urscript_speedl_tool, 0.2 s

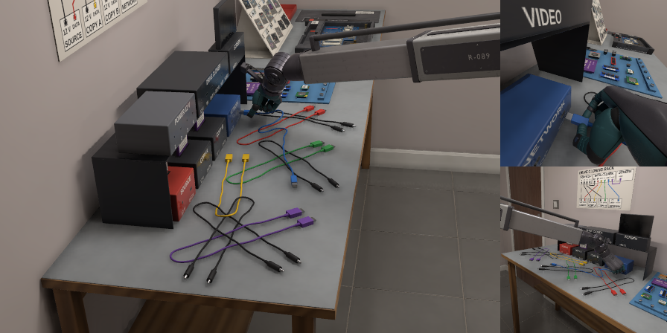R -30 756 1792, -49 87 2, 24 11 96, 0, tips 18 35 105, 19 57 104, 7 33 70, -8 29 64, -17 31 56. Base. Camera 777, -2 46 89, 100 4 0

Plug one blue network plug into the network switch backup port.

speedl(in_tool([0.015, -0.004, 0.007, 0.14, 0.00, 0.21]), a=5)
rq_move(255)
set_thumb([0.000, 0.000, 0.000])
set_index([0.000, 0.000, 0.000])
set_middle([0.000, 0.000, 0.000])
set_ring([0.000, 0.000, 0.000])
set_little([0.000, 0.000, 0.000])
set_base([0.000, 0.000, 0.00])
